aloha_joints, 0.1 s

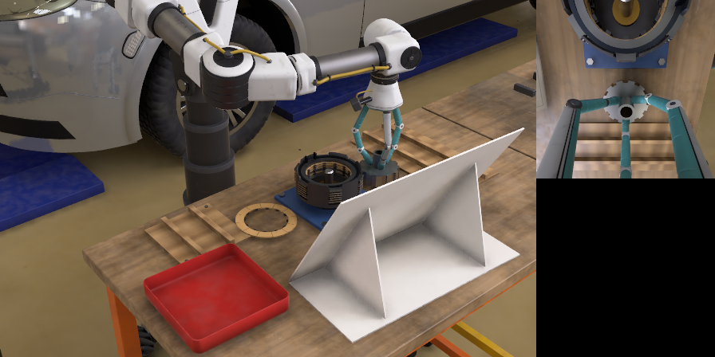R joints 76 13 -81 80 -106 92 103, 515 78 46, 0 0 -100, -79 61 0, 23, tips 0 -16 198, 15 9 199, -17 10 199. Torso joints 402. Base. Camera 1372 -1108 906, -61 59 -53, 71 71 -3
[1.318, 0.226, -1.422, 1.391, -1.850, 1.613, 1.796, 0.13, 0.000, -0.016, 0.198, 0.015, 0.009, 0.199, -0.017, 0.010, 0.199, 0.402, 0.000, 0.000, 0.000]

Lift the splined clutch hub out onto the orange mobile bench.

[1.319, 0.227, -1.421, 1.393, -1.850, 1.614, 1.797, 0.05, 0.000, -0.015, 0.198, 0.012, 0.008, 0.198, -0.014, 0.008, 0.198, 0.403, 0.000, 0.000, 0.000]
